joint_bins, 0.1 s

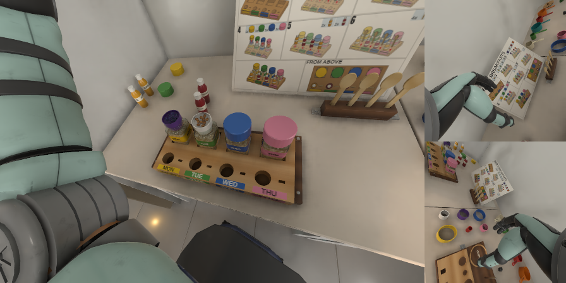R joints 123 101 -64 59 -108 133 85, 505 -504 1091, 0 0 -100, 68 74 0, 64, tips 12 1 105, 18 78 105, 4 78 105. L joints 141 73 -61 88 142 -125 82, 539 186 1169, 0 0 -100, -97 23 0, 66, tips 13 0 105, 17 -79 105, 4 -79 105. Torso joints 82. Base. Head 33 40. Camera 251 44 1153, 36 42 -83, 51 -84 -20

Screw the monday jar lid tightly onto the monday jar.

128 128 128 128 128 128 128 203 128 128 128 128 128 128 128 128 128 122 136 125 134 119 131 135 215 128 128 128 128 128 128 128 128 128 128 128 128 128 128 128
